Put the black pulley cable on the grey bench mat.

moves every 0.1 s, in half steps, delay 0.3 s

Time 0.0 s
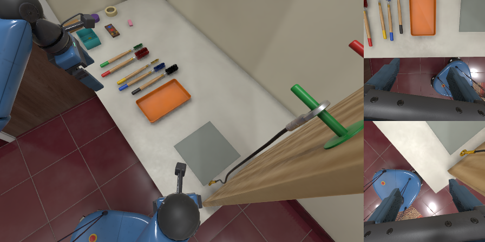C564 R499650254498599514599500512094e453616186 L435613341519597512544502410094e388588270

hold
R490500499 L498492497501500497500
R476500498 L498482492502502492500
R456498496 L495472484504504484500
R437498491 L494462478506506478500
R427500483 L492452475507508473500
R429500475 L490448471508508470500
R438498467503500501500 L493450472507506473500
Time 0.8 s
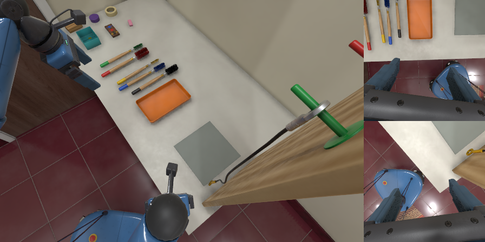C564 R491650254499599514599500512094e452616182 L434608339528595514542501409094e386590269

R450500462 L496456477505506476500
R463500466 L497466483502506480500
R479500476501500502500 L497478488502504487500
R491500485 L499488494500502493500
L499494498
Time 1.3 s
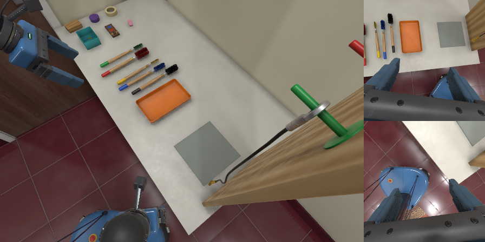C564 R474650245499599515599499512094e451609161 L432594331553583517535497406094e378597265

hold
hold
hold
B501500496
B504498487
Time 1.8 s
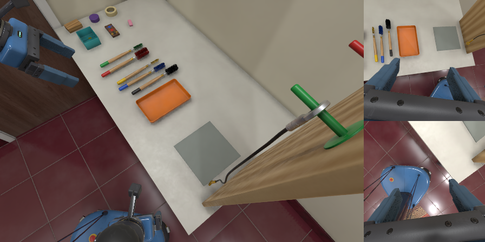C564 R472650243498599516599500512094e451608158 L432592330556581517534496406094e377597264

B507496475
B510494464
R504502502 B513493453
B516491443
B518490436
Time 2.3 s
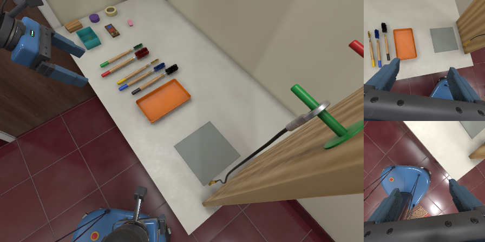C564 R478650240500599516600500504094e450608158 L443592331557581513527496404094e384597269

B519489431
B519488427
B520487425
B520488426
B519489430
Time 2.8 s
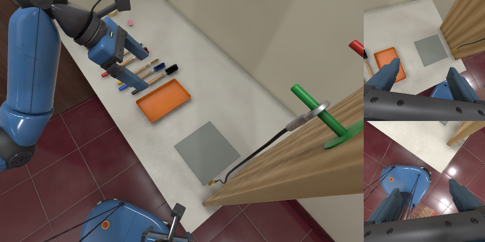C564 R497650230503599515598500479094e450608157 L487593326559581498502496400094e414597281

B517490436
B516491443
B513492451
B510494462
B507496474
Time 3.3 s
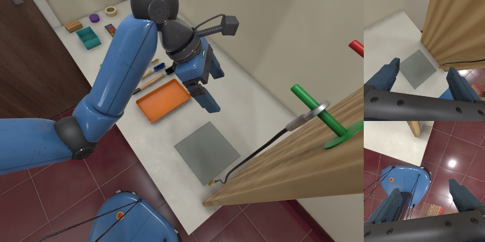C564 R513651215507599514590500457094e449608156 L526593311556581484479496402094e441597285

B504498486
hold
hold
hold
hold
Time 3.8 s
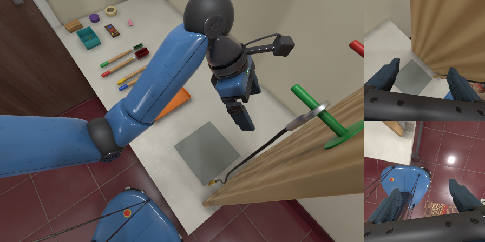C564 R519651207508599513585500447094e448608155 L542593301554581478468496405094e457597284

hold
hold
L495488496497502495495
L487476494493504488485
L479464492492506482500
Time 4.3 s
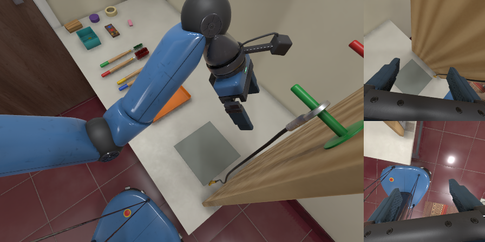C564 R518651207508599513585500447094e448608155 L541592301554581478468496405094e457597284

L476454486488508477473
L476446484486510473500
L476442479485512471473
L474440476484510470500
L474438476486510469488
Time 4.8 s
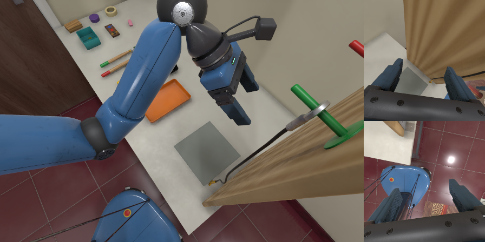C564 R518650207508599513585500447094e448608155 L536582298567567468461494408069e451600286

L473438474486512469500
L474438471484512470491
L474436471484510470500
L475436470484510470500
L476438468484510470500
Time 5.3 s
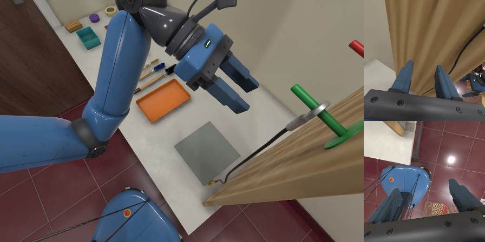C564 R518650207508599513585500447094e448608155 L528564291578540453450495413035e444603287

L478440467484510470500
L480446470486510473500
L483454475488508479500
L489466481491506485500
L493478488495504487500
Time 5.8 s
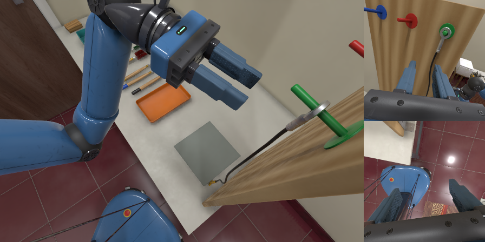C564 R518650207508599513585500447094e448608155 L522548283581510442441498419035e440606285

L496488493
hold
hold
hold
L512502488502502499500
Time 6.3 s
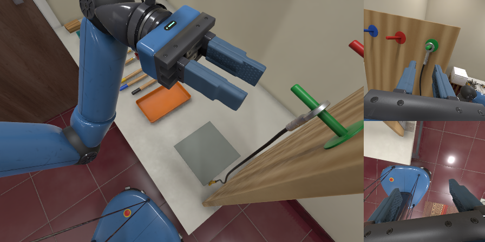C564 R518650207508599513585500447094e448608155 L520542280579500439439500421035e439607284

L523502477502502496500
L533502469504500495500
L535504465505500497500
L534502468503500498500
L531500474
L523500480
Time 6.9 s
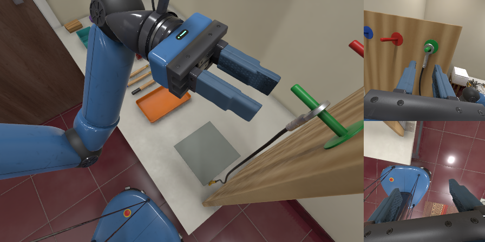C564 R518650207508599513585500447094e448608155 L524543275579500438438503421035e441607282

L519500484
L511500491
hold
hold
L498500501500500500466
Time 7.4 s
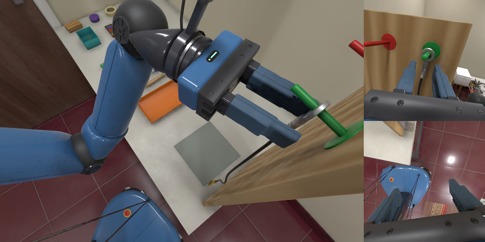C564 R518650207508599513585500447094e448608155 L532543268579500438438505421035e445606279

hold
hold
hold
hold
hold
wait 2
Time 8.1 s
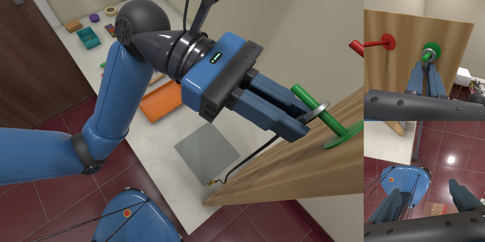C564 R518650207508599513585500447094e448608155 L533543268579500438438505421008e445606279

hold
hold
hold
hold
hold
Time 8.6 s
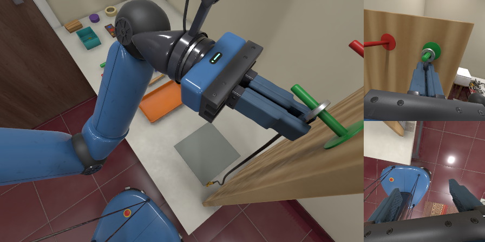C564 R518650207508599513585500447094e448608155 L533543268579500438438505421008e445606279

hold
hold
hold
hold
hold
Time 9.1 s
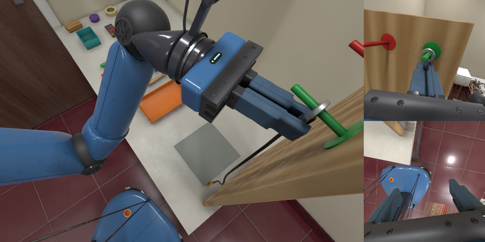C564 R518650207508599513585500447094e448608155 L533543268579500438438505421008e445606279

hold
L496496505
L492494510
L487494517
L482496525
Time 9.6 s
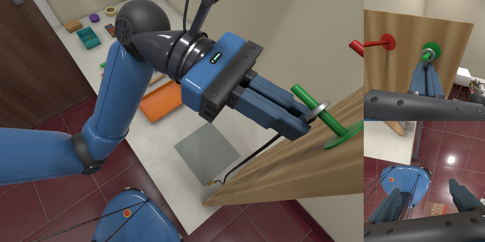C564 R518650207508599513585500447094e448608155 L532543268579500438438505421008e445606279

L477496528
L475498529502498499500
L481508518505498497500
L489520504506500494500
L496532489508502493500
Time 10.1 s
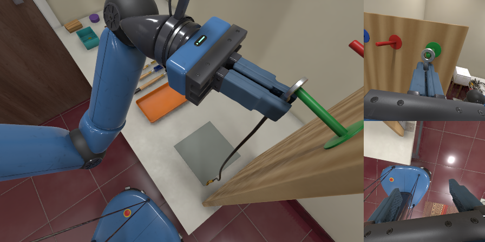C564 R518650207508599513585500447094e448608155 L527542275579500439439505421008e443606282

L499540479508500493500
L504546479508500493500
L506550483509500495500
L509550492509500495500
L512548505509500495500
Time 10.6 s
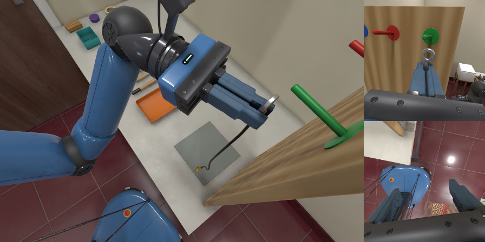C564 R518650207508599513585500447094e448608155 L526552273579500439439515422008e436610276

L514544520512500500500
L516542535516498507500
L519542547519498509500
L520544553519498509500
L522546557519498509500
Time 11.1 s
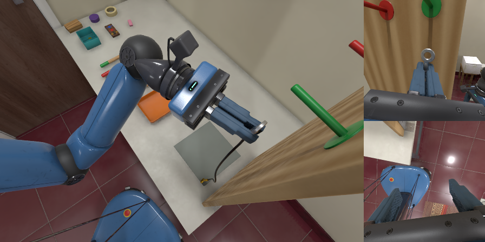C564 R518650207508599513585500447094e448608155 L530565276579506439440524424008e433612274

L525550557519498509500
L527558558519500509500
L529564557518500508500
L532568553521498508500
L534574550521498508500
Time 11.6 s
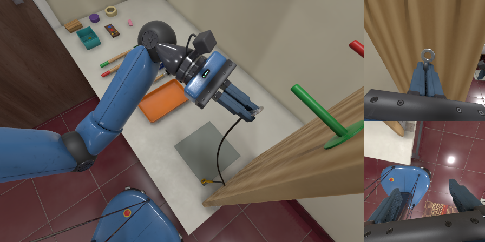C564 R518650207508599513585500447094e448608155 L535577290579522442438532428008e437609280

L536578546519500509500
L536582541519500509500
L538584536519500509500
L540586532519502509500
L538588524519502509500
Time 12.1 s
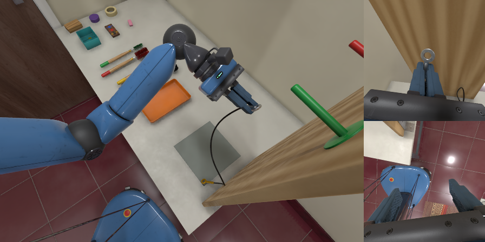C564 R518650207508599513585500447094e448608155 L546600305575540448435540436008e444604287

L535590519519500509500
L530592512521500511500
L524594505519502512500
L514594496518502510500
L506594490519502509500
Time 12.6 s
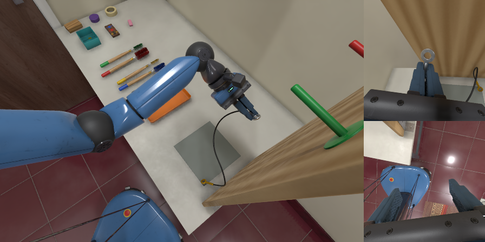C564 R518650207508599513585500447094e448608155 L555623312571554454430544444008e450599289

L497594483519504509500
L488592479518504510500
L480590475518504510500
L475590473519504512500
L468588470517504513500
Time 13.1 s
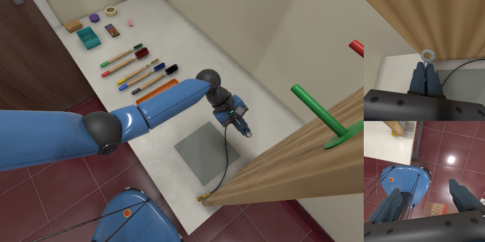C564 R518650207508599513585500447094e448608155 L557652309562569463423546456008e454598287

L467584471516504511500
L463584469516504511500
L461580470516506511500
L460578463516506511500
L459576459516506511500
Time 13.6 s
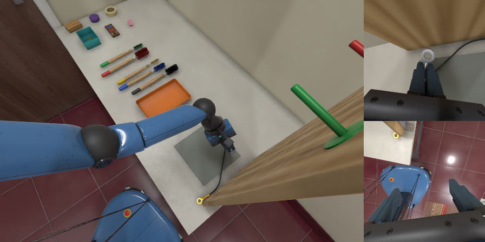C564 R518650207508599513585500447094e448608155 L548677301552581473416543467008e452602280

L459572454516506511500
L464562454512504509500
L471546463509502507500
L480530475506502506500
L491514485
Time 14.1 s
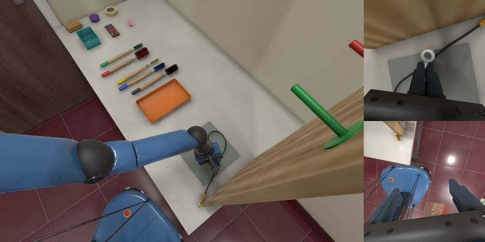C564 R518650207508599513585500447094e448608155 L537697289542589483410538477008e448606272

hold
hold
hold
L493490516500494500500
L486482536500488500500
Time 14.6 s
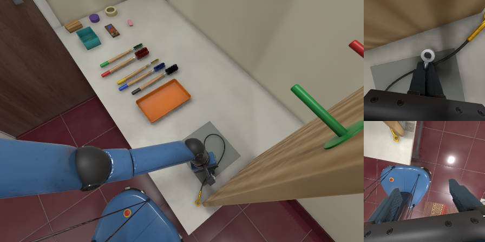C564 R518650207508599513585500447094e448608155 L535702285539591485409536479008e447607270

L478474553500482500500
L474468566500478500500
L472464575500476500500
L472462579500476500500
L472460579500476500500
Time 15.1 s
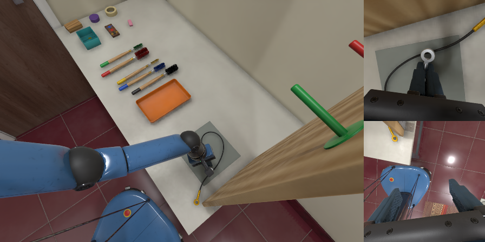C564 R518650207508599513585500447094e448608155 L531697294541591489412536469008e442609271

L475460580500478500500
L475460580501480502500
L477460579501480502500
L480462572500484500500
L484466563500486500500
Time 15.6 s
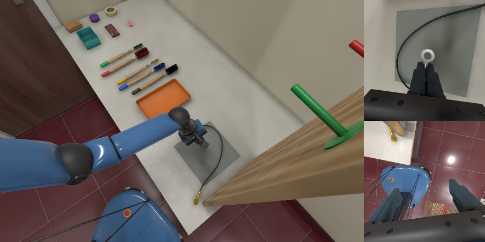C564 R518650207508599513585500447094e448608155 L523685319542591499422536449008e435611275

L489474548502490499500
L493484532502494499500
L498492515501496502500
hold
hold
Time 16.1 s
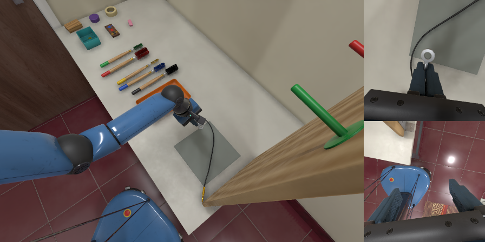C564 R518650207508599513585500447094e448608155 L519677333543590504428536441008e434610279

hold
L482496513
L468496524500502500500
L470512513500512500500
L486532492500520500500
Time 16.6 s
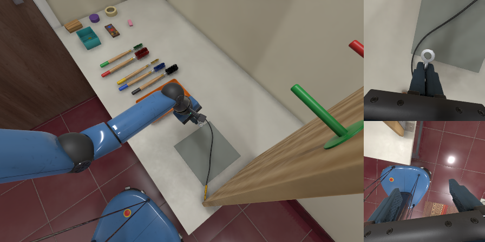C564 R518651207508599513585500447094e448608155 L517676336542591505428536440008e434610280

L512544465502524499500
L534548440500524500500
L544546425500522500500
L545542422500518500500
L542540422500514500500
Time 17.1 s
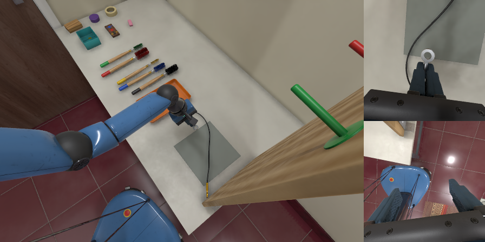C564 R518650208508599513585500447094e448608155 L517685330542591497419536454008e435609281

L539538421500510500500
L536534420499506498500
L533530418499504498500
L525524420500498500500
L517518427500494500500
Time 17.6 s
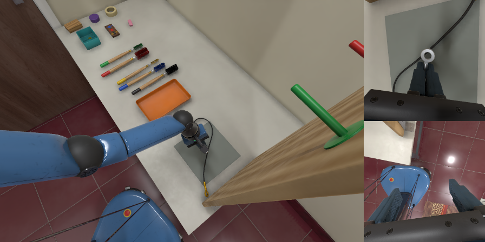C564 R518650207508599513585500447094e448608155 L529697308541591492414536464008e443608276

L509510444500492500500
L503504461499492498500
L500500481
L500500496
hold
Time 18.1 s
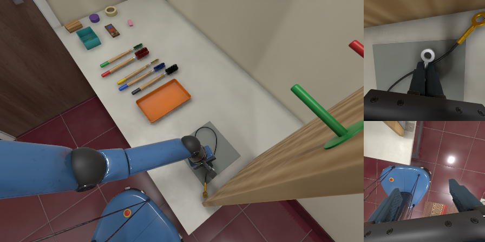C564 R518650207508599513585500447094e448608155 L533701291542591494416536460008e443609269

hold
hold
hold
L500500500500500500539
hold
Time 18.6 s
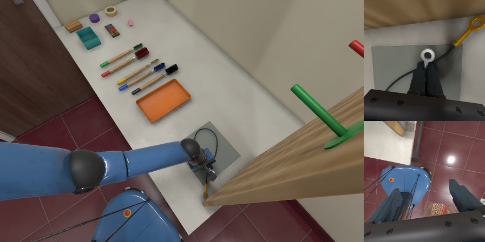C564 R518650207508599513585500447094e448608155 L533701290542590494416537460008e443609269

hold
hold
hold
hold
hold
hold
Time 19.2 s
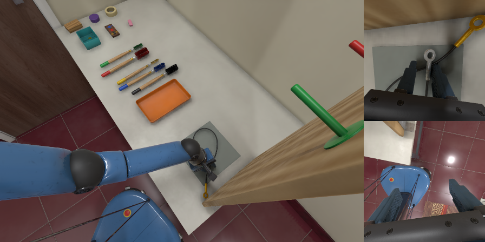C564 R518650207508599513585500447094e448608155 L534700291543590494416537460046e443609269

L492500495499500503513
L491482496
L492456498500500500530
L486436499
L475422496500500500539
L462416495
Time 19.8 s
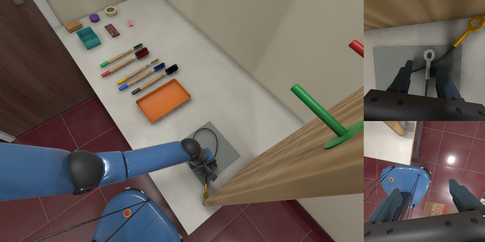C564 R518651207508599513585500447094e448608155 L533697290542591494416536460048e439611267

L450418495
L448430494
L455446494
L465464495
L475478496
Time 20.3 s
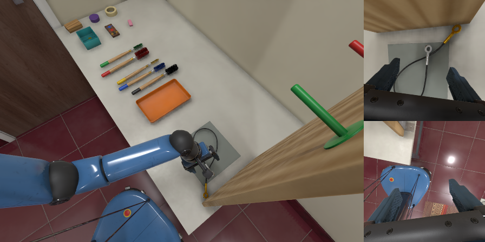C564 R518650207508599513585500447094e448608155 L524678289542591494416537460094e426616263

hold
hold
hold
L500498500
hold
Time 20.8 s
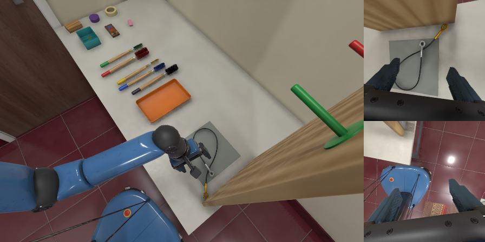C564 R518650207508599513585500447094e448608155 L516669288542591494416537460094e417617260

hold
hold
hold
hold
hold
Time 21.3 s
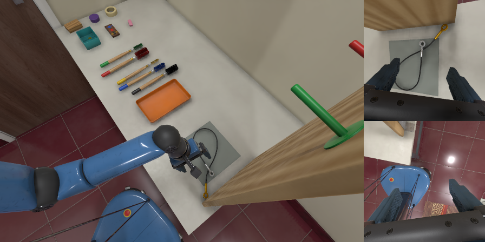C564 R518650207508599513585500447094e448608155 L516669288542591494416536460094e418617260

hold
hold
hold
hold
hold
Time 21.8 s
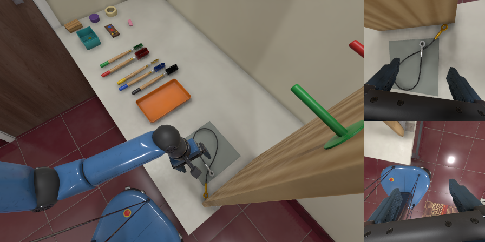C564 R518650207508599513585500447094e448608155 L516669288542591494416536460094e417617260

done
